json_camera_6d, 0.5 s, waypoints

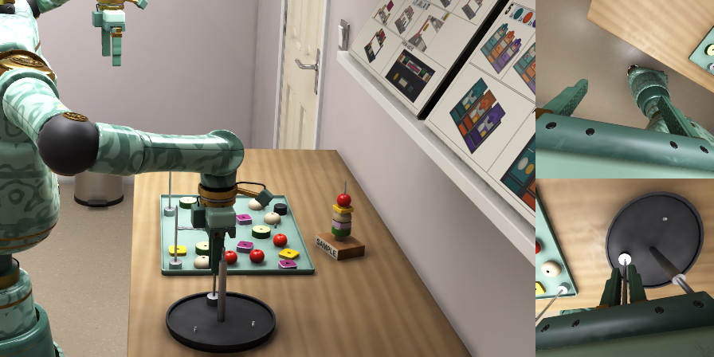R -94 154 1560, -5 94 34, 23 34 -91, 12. L -398 -311 2187, -5 94 34, 38 33 -87, 110. Base. Camera 771, 5 -94 -34
{"right": {"position": [-0.094, 0.154, 1.560], "rotation": [0.971, -0.037, 0.236, 0.234, 0.342, -0.910], "gripper": 0.012}, "left": {"position": [-0.398, -0.311, 2.187], "rotation": [0.925, -0.079, 0.371, 0.375, 0.333, -0.865], "gripper": 0.110}, "base": [0.000, 0.000, 0.000]}

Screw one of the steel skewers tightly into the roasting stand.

{"right": {"position": [-0.094, 0.154, 1.559], "rotation": [0.299, -0.312, 0.902, 0.953, 0.145, -0.266], "gripper": 0.012}, "left": {"position": [-0.398, -0.311, 2.188], "rotation": [0.925, -0.080, 0.370, 0.375, 0.333, -0.865], "gripper": 0.110}, "base": [0.000, 0.001, 0.001]}
